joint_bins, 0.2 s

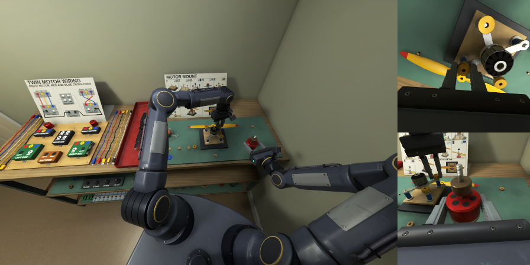R joints 19 42 11 130 -42 -53 -18, 504 -100 132, 78 57 -26, 59 -81 0, 57. L joints 6 62 39 65 -55 76 -98, 596 92 101, 0 0 -100, -68 73 0, 22. Torso joints 569. Base. Head 20 52. Camera 45 25 717, 58 21 -79, 35 -94 0

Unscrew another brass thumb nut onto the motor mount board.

128 128 128 128 128 128 128 110 121 124 112 128 141 122 214 1 128 128 128 128 128 128
